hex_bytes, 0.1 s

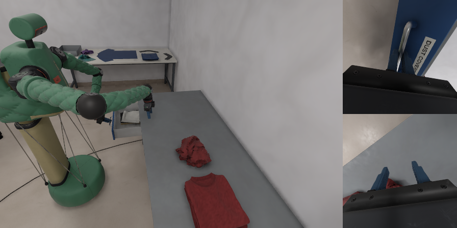R -121 784 1072, 10 99 3, 8 -3 100, 59. L -572 1140 1407, 85 49 19, 47 -87 11, 12. Base. Camera 1814, 3 58 81, 100 -5 0

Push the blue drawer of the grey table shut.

80080080080080080076B7FA84A887800800800FFF800800800
